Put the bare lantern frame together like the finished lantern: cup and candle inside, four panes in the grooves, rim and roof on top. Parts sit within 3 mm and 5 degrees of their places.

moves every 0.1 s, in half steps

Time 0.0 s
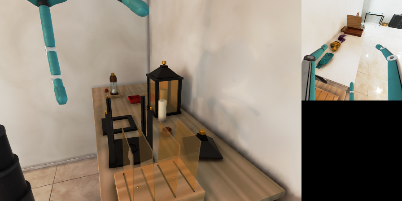C521 R478501303545554429411535470175t500404700i583548700m417548700e427418279

R497498503
hold
R497500500
R497502497502500501500
R498508496503498505500
R501512493505496507500
R502518491508496509500e477536462
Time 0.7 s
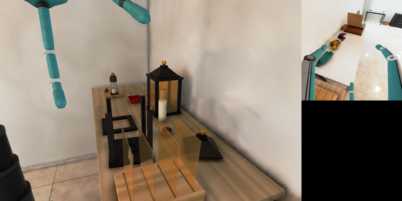C521 R479503301545557431411533469175t500404700i583548700m417548700e426419277

R504524493509494511500e475546455
R505532494511492512500e475554452
R508538497511488515500e475558449
R510544504513484516500e477566451
R515548510514480517500e478572452
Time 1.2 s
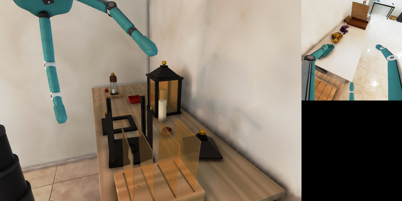C521 R481512301543567440410526465175t500404700i583548700m417548700e422430268

R519554521516476519500e481578455
R522556532517472517500e486584461
R527560545517466517500e492590467
R533560560517462517500e502588476
R537558574515456516500e512586486
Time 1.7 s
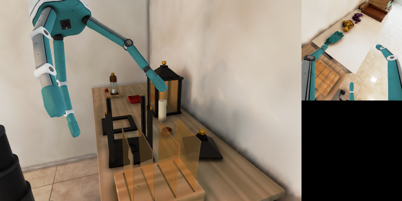C521 R487526310544579458417519448175t500404700i583548700m417548700e421450260

R539554589514452512500e521580497
R541548602512446508500e527580502
R542540616510442506500e535572512
R545530626507438504500
R542522634504436501500
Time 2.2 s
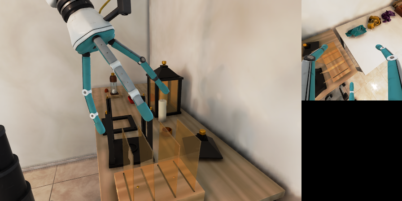C521 R496536334551585484443519420175t500404700i583548700m417548700e429469262

R541512639501436496500e555546534
R536502642498436493500e558532540
R533492642496436489500e557522544
R528486638493436486500e554512544
R525482630492440485500e552506547
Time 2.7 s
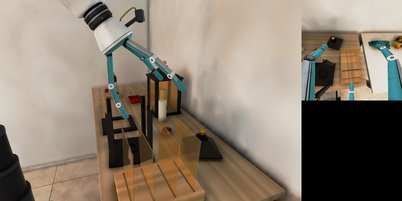C521 R504536365557582507486518403175t500404700i583548700m417548700e443478273

R519476622490444484500e549496545
R514472612489448482500e544492544
R512470603489452482500e538486538
R508472592487456484500e534484534
R506472579487462484500e529482533
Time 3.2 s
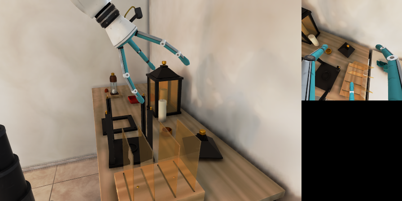C521 R508530388562576522524509403175t500404700i583548700m417548700e454476284

R503476566489468485500e524482531
R501478554491474487500e517484520
R499482541494480489500e509490513
R498486527495486493500e505488507
R497492516e500496500
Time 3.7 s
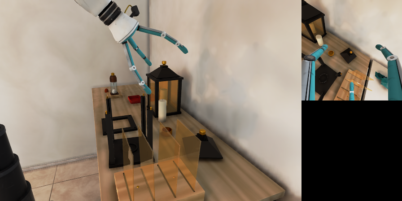C521 R509527398563572528539501408175t500404700i583548700m417548700e458473290

Re497500495
hold
hold
R496496502498500499500
hold
Rt500502500i498499500m502499500
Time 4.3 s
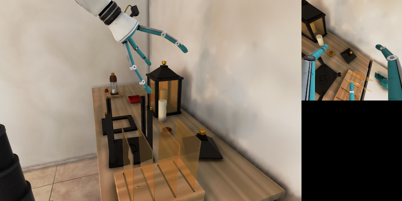C521 R509526399563572528540500408175t500404700i583548700m417548700e459473290

R498490506501502498500t500508500i493496500m507496500
R498482509t500512500i490494500m510494500
R500468524504506495500t500511500i490495500m510495500
R503458542505508494500t500511500i491495500m509495500
R506460569508514491500t500511500i491495500m509495500
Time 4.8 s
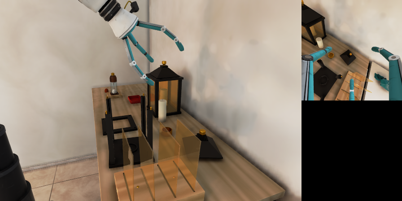C521 R509522402566570527538501407147t500420700i569540700m431540700e461472294

R511470591510518488500t500511500i491494500m509494500e551500594
R514496610513524488500t500511500i491494500m509494500e556510622
R516522619515530489500t500511500i491494500m510494500
R516550619515534495500t500511500i490495500m510495500
R515572614516536500500t500511500i490495500m510495500
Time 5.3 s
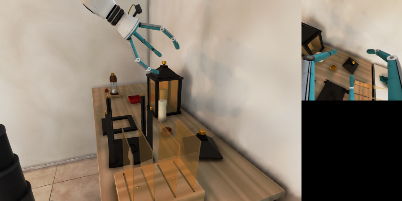C521 R513522423574564521521508402110t500440700i554531700m447531700e472475321

R515588602512538510500t500511500i490495500m510494500
R515600590507540519500t500511500i490494500m510494500
R514610573502538528500t500505500i490494500m509495500
R511618560498536536500t500509499i489493499m511494499
R510624543496532539500t500502500i499499500m501499500
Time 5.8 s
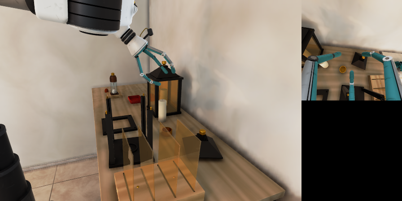C521 R517545441567574503491512401074t500455700i537521699m463522699e474487350

R508626531494528540500t500505499i494497499m506496499
R506622518493524536500t500499500i502501500m498501500
R504614511492520530500
R500594506494514522500
R500570503498508514500
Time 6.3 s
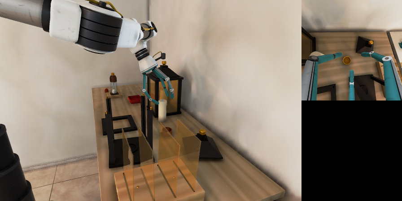C521 R517571444546588488471502404073t500456699i537521699m463521699e469497365

R500546500499504507500
R499524502
hold
R497502500500500500500
hold
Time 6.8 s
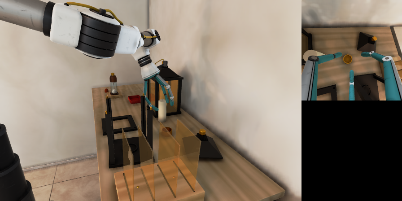C521 R517578444543589487470500405074t500456699i537521699m463521699e468500367

R497498500
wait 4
R496496502
R493494502
hold
hold
hold
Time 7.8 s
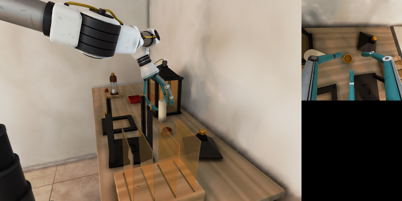C521 R516578444543590487470500405074t500456699i537521699m463521699e468500367

hold
R497504500e503504503
R497520500e506510502
R497538500e507524504
R500554500e506536505
R499562502e505542504
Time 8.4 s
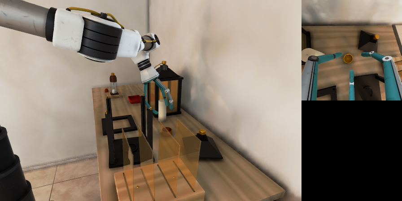C521 R516583444543589487470500405074t500456699i537521699m463521699e469503367

R497560500e505544504
R497554500e505544504
R497548500e506540502
R497542500e507536501
R497528500e508528499
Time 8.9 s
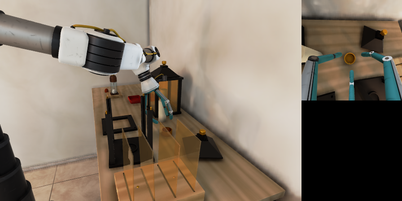C521 R517596444543589487470500405074t500456699i537521699m463521699e470511368

Re507516501
hold
hold
hold
hold
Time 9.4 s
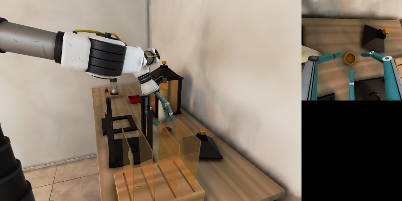C521 R517597444543589487470500405074t500456699i537521699m463521699e471513368

R499500502502500504500
R500502500503500508500
R505508497505500515500
R510514495509500523500
R512520495511500533500
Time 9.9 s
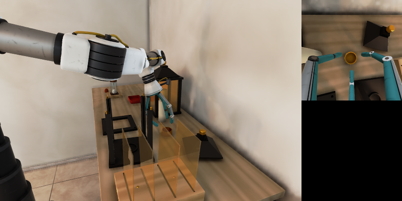C521 R517599444533594490469500405074t500456699i537521699m463521699e471514367

R515524495514500539500
R515528495513500540500
R515532495513500537500
R511536496511500530500
R508534497510500522500
